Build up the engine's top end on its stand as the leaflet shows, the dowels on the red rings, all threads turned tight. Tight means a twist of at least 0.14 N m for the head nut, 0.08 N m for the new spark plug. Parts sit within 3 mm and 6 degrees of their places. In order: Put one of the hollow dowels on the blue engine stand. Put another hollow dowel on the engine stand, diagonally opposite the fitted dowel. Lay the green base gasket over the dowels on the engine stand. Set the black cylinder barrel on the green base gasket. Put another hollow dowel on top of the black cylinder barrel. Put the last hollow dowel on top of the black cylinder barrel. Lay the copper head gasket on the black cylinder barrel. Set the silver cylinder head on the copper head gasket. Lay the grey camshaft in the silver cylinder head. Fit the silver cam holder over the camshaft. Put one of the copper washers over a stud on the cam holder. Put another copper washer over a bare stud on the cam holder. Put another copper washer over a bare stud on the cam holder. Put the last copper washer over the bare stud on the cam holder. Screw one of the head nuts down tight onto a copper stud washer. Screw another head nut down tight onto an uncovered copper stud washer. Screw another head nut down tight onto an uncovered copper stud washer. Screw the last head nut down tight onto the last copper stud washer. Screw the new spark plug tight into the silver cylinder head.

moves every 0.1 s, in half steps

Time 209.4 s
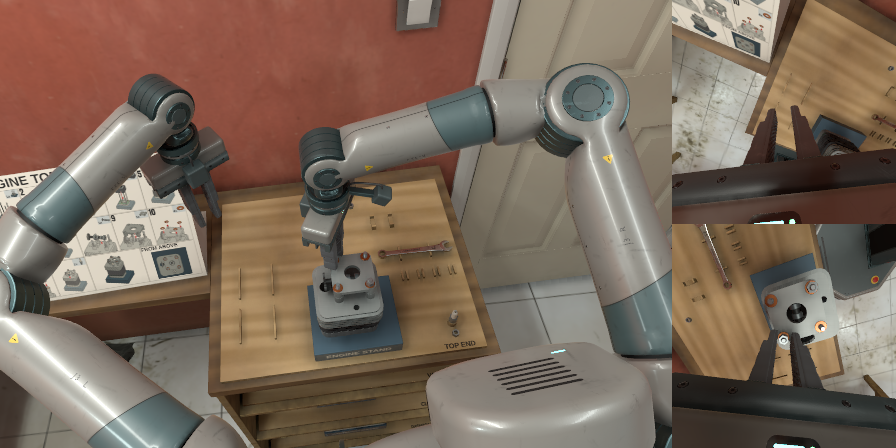C553 R488700376500600500477500403020e571616378 L430686392500600500577500564022e384639324

R503498497500348500500
R503498497500348500500
R503498497500348500500
R503498500500348500500e502546517
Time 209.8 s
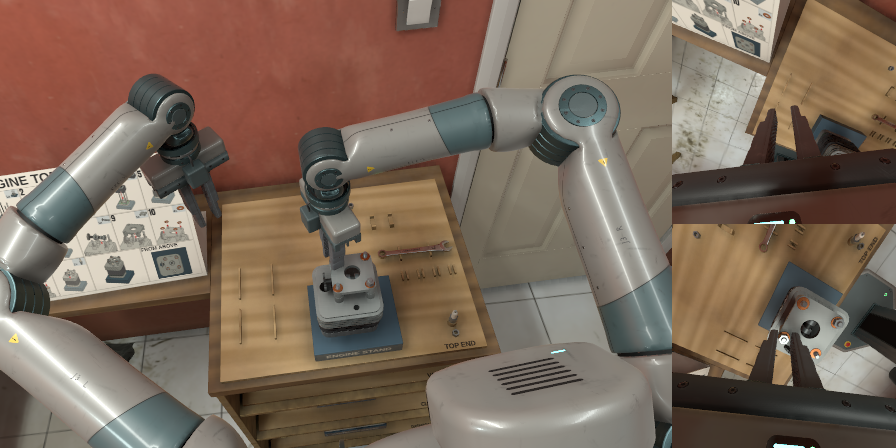C553 R488699376500600500554500416020e572624381 L430686392500600500577500564022e384639324

R503500500500348500500
R503498500500348500500
R503500497500348500500
R503498497500348500500
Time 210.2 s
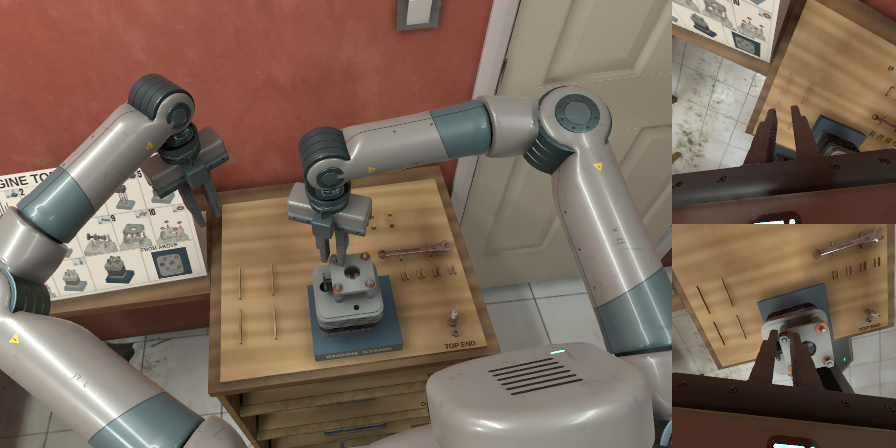C553 R488699376500600500598500481020e573630383 L430686392500600500577500564022e384640324

R503498497500350500500e495534509
R503498497500380500500
R503498500501424498500
hold
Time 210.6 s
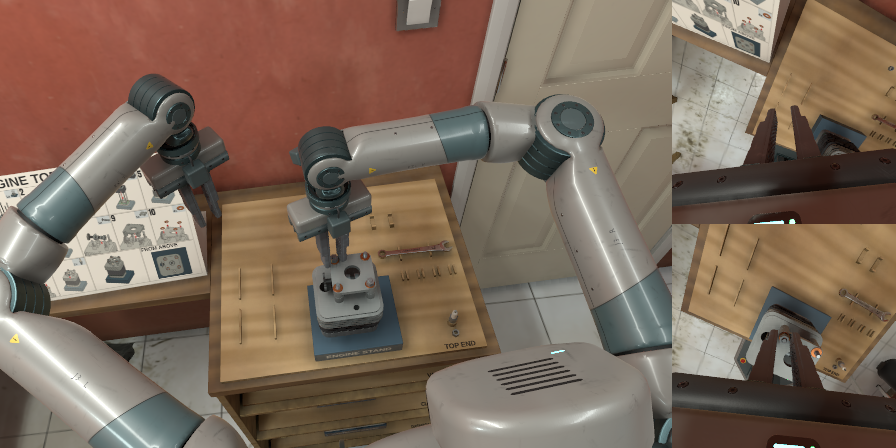C553 R488699376500600500589500546020e572634385 L430686392500600500577500564022e384640324

R501498498500486500480
hold
hold
hold
